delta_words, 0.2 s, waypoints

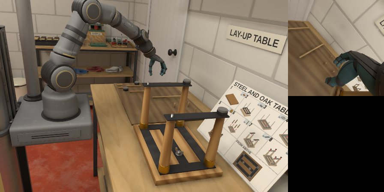R 97 354 1119, 1 100 0, 95 -1 31, 46, tips 13 10 104, 20 69 105, 5 69 105. Base. Camera 571, 4 40 92, 100 -9 0

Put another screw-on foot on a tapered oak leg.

R left 41 down 29 away 55 ccw 3 open 1t500500500i500501500m500501500 B500500500
